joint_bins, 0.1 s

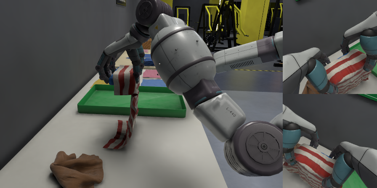R joints 87 28 -39 100 46 -93 44, 823 -82 252, 0 19 -98, 100 8 1, 77, tips 22 8 153, 30 107 155, 6 105 154. L joints 84 19 -33 98 39 -97 38, 826 40 252, -2 -19 -98, -99 12 0, 77, tips 22 -8 153, 30 -106 154, 5 -104 154. Torso joints 451. Base. Camera 701 849 465, 6 -95 -32, -100 -7 2

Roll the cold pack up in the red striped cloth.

124 130 127 134 127 128 131 135 128 128 128 128 128 128 128 128 128 123 130 128 134 127 128 130 134 128 128 128 128 128 128 128 128 128 128 128 128 128
